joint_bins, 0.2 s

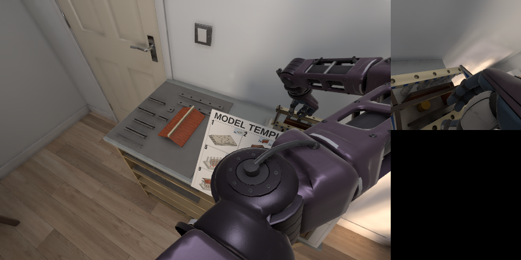R joints 68 127 -99 98 67 -78 120, 33 -644 172, 3 3 -100, -78 -62 -4, 19, tips 12 23 105, 20 55 105, 5 55 106, -8 34 55, -18 33 50. Torso joints 751. Base. Head -56 50. Camera 91 -68 618, 36 -53 -77, -83 -56 0

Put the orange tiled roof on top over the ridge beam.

111 118 134 123 145 122 156 62 128 128 128 128 128 128 128 128 128 128 128 128 128 128 128 128 128 128 128 128 128
